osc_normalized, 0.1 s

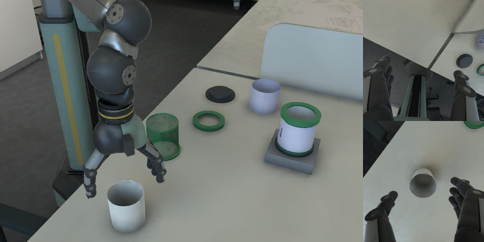R 197 -803 115, 0 0 -100, 89 45 0, 112, tips 0 -66 145, 23 64 147, 0 64 147, -23 64 147. L 483 -47 235, 0 0 -100, 0 -100 0, 126, tips 0 76 145, 23 -74 147, 0 -74 147, -23 -74 147. Camera 306 -1346 622, 0 82 -57, 100 0 0

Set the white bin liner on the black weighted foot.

[-0.002, 0.002, -0.001, 0.000, 0.000, 0.000, -0.78, 0.000, 0.000, 0.000, 0.000, 0.000, 0.000, 0.000, 0.000, 0.000, 0.000, 0.000, 0.000, 0.002, -0.002, -0.001, 0.000, 0.000, 0.000, -1.00, 0.000, 0.000, 0.000, 0.000, 0.000, 0.000, 0.000, 0.000, 0.000, 0.000, 0.000, 0.000]
